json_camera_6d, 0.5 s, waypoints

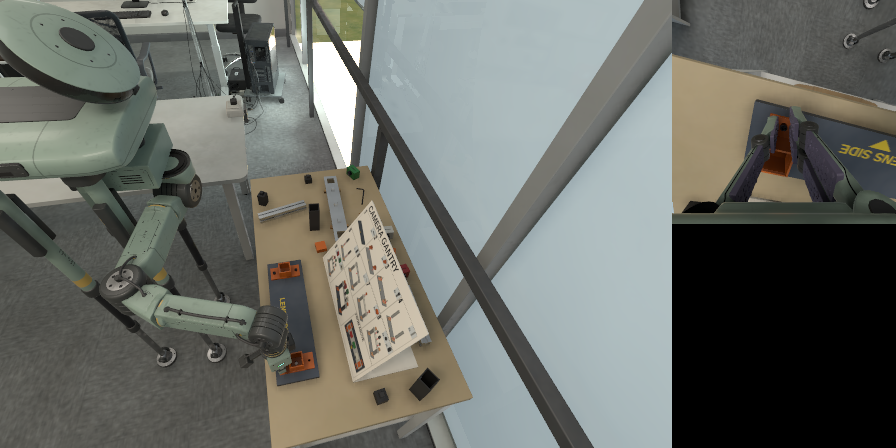R -151 379 854, -3 66 75, -45 -68 58, 14. Base. Camera 939, 4 -65 -76
{"arm": {"position": [-0.151, 0.379, 0.854], "rotation": [-0.894, 0.318, -0.317, -0.448, -0.683, 0.578], "gripper": 0.014}, "base": [0.000, 0.000, 0.000]}

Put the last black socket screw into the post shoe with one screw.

{"arm": {"position": [-0.152, 0.337, 0.823], "rotation": [-0.906, 0.298, -0.299, -0.421, -0.692, 0.586], "gripper": 0.014}, "base": [0.000, 0.000, 0.000]}
